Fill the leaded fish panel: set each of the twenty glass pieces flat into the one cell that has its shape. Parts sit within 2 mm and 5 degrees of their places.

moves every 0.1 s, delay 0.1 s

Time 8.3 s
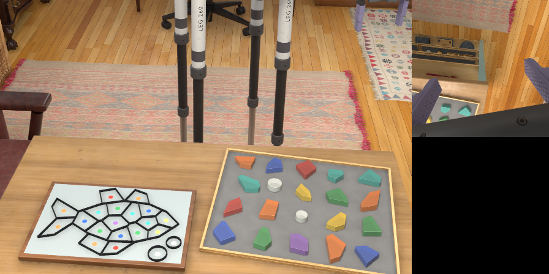C537 R613668601500600500596501528110e622632687

hold
B504499497
B513498489
B526496479
B539493469
B550490461
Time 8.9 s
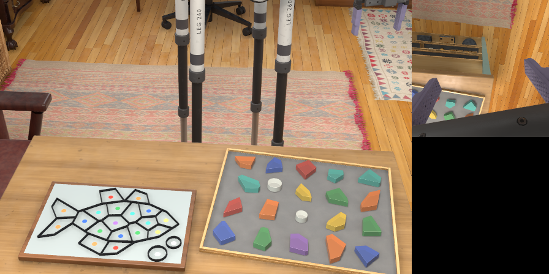C537 R607668586499600499597501523110e620632672

B558488454
B562488451
B563487449
B561488451
B556488454
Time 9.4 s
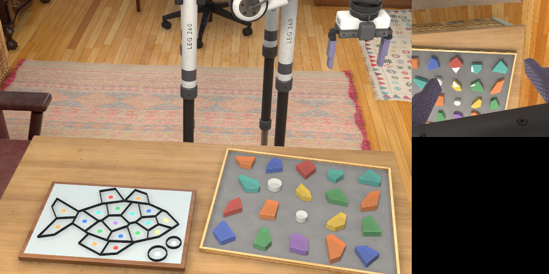C537 R581668540499600500600501505110e610632623

B549490460
B539492468
B527495478
B514498489
hold
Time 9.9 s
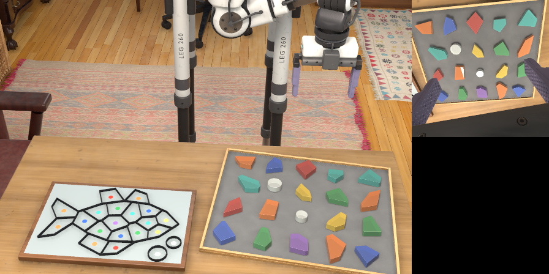C537 R562668516500600500600500495110e599632596

hold
hold
hold
hold
hold
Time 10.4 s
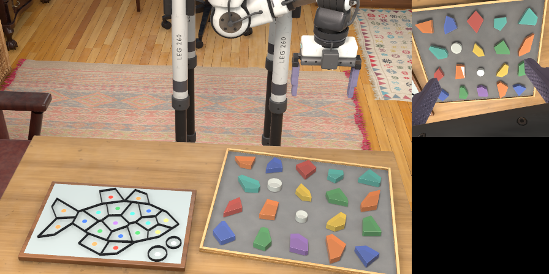C537 R563668517499600500600501495110e600632596

R500500500500500500460
R501504499500499500460
R502510498500498500460
R505521495500496500500
R508534491500494500460
R512547488500491500460
